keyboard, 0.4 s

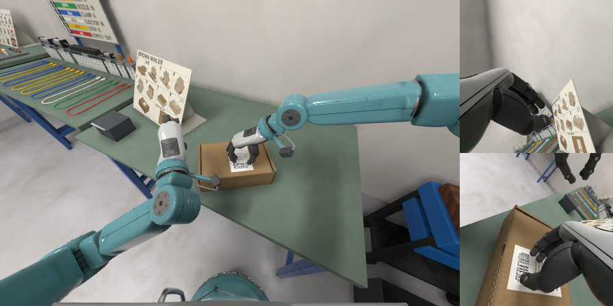R 42 399 320, 0 100 0, -97 0 26, 33, tips 16 24 125, 22 73 126, 4 72 127. L -151 285 331, -26 50 83, 15 87 -48, 12, tips 15 -33 124, 21 -60 125, 4 -61 125. Base. Head 0 49. Camera 1302, 0 75 66, 100 0 0

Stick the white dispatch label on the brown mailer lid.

R> d1 f12 s11 q6 x3 thumb -1 0 0 index 1 -2 0 middle 0 -1 -1
